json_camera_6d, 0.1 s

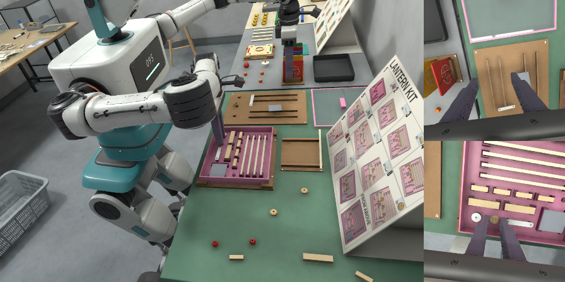R 28 -12 990, 17 77 62, -20 64 -74, 23. L 280 -260 1091, 17 77 62, -20 64 -74, 67. Base. Camera 647, -16 -77 -62
{"right": {"position": [0.028, -0.012, 0.990], "rotation": [0.965, 0.001, -0.261, -0.201, 0.643, -0.739], "gripper": 0.023}, "left": {"position": [0.280, -0.260, 1.091], "rotation": [0.965, 0.002, -0.262, -0.202, 0.641, -0.740], "gripper": 0.067}, "base": [0.000, 0.000, 0.000]}

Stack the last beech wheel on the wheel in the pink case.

{"right": {"position": [0.038, -0.009, 0.953], "rotation": [0.965, 0.002, -0.261, -0.202, 0.643, -0.739], "gripper": 0.030}, "left": {"position": [0.280, -0.260, 1.091], "rotation": [0.965, 0.002, -0.262, -0.202, 0.641, -0.740], "gripper": 0.067}, "base": [0.000, 0.000, 0.000]}
